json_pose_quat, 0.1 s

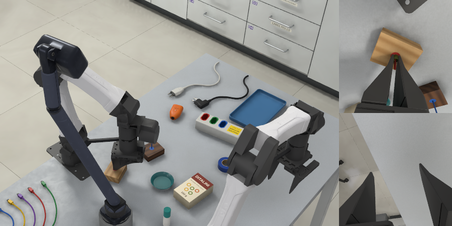R 398 -294 118, 0 -3 -100, 1 100 -3, 75. L 128 151 37, 0 -2 -100, 78 63 -2, 8. Camera -624 -775 1302, 55 51 -65, 71 -71 4
{"right": {"position": [0.398, -0.294, 0.118], "rotation": [0.000, 0.003, 1.000, -0.013], "gripper": 0.075}, "left": {"position": [0.128, 0.151, 0.037], "rotation": [0.002, 0.430, 0.903, -0.010], "gripper": 0.008}}

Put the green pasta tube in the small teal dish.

{"left": {"position": [0.127, 0.152, 0.037], "rotation": [0.000, 0.430, 0.903, -0.009], "gripper": 0.007}}
